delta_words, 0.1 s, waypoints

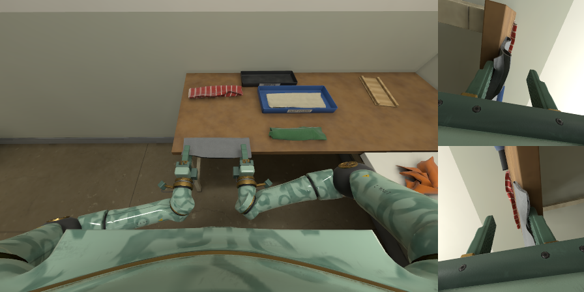R 98 522 300, 0 6 100, 2 100 -7, 50. L -125 522 294, 0 6 100, 0 -100 6, 52. Base. Head 0 58. Camera 546, 0 85 53, 100 0 0

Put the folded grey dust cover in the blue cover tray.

R down 1 near 1 tipaway 0 L near 6 tipaway 1 B500500500 E500500
